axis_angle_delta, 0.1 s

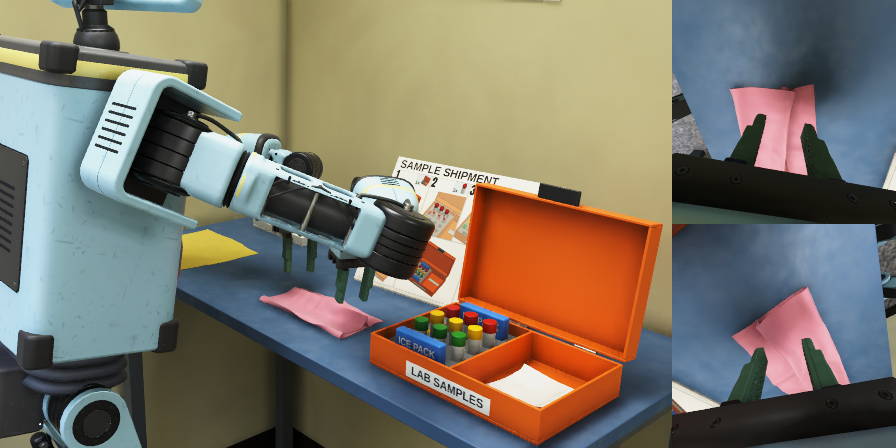R 444 -149 67, -2 19 -98, -96 26 7, 42. L 465 43 68, -14 -12 -98, 96 -25 -10, 42. Base. Camera -535 -1215 636, 63 72 -28, 76 -65 2

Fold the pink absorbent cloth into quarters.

right position: -1.0 0.7 0.2; rotation: 0.12 -0.24 -0.96 8.3
left position: 0.3 -0.8 0.3; rotation: -0.10 -0.14 -0.99 8.5
base: 0.0 0.0 0.0
